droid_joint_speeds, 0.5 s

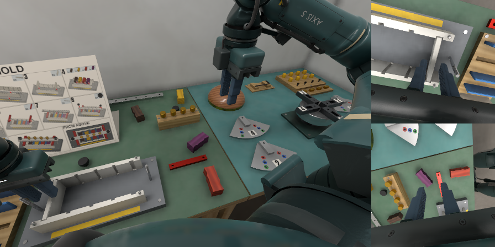R joints 100 75 -71 124 -71 112 -21, 327 -312 239, 0 0 -100, -96 27 0, 29. L joints 118 36 -125 115 -76 66 53, 404 148 92, 0 -1 -100, 26 96 -1, 24. Torso joints 392. Base. Camera 99 -44 464, 61 -39 -69, -53 -85 0

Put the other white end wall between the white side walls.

[0.00, 0.00, 0.00, 0.00, 0.00, 0.00, 0.00, 0.74, 0.04, 0.12, 0.11, -0.23, 0.10, 0.23, -1.00, 0.73, 0.000, 0.000, 0.000, 0.000]
